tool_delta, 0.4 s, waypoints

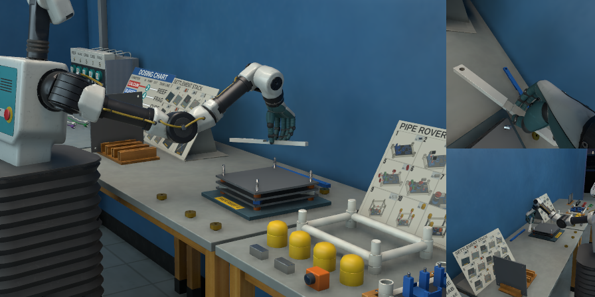R 167 457 2142, -7 100 -7, 51 10 85, 15, tips 16 29 125, 21 60 125, 4 58 126, -13 57 121, -27 55 109. Base. Camera 615, 0 22 98, 100 0 0

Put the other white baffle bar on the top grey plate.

R447401502495502475485t498513496i500493497m501496498r501500500l500500500 B500501500
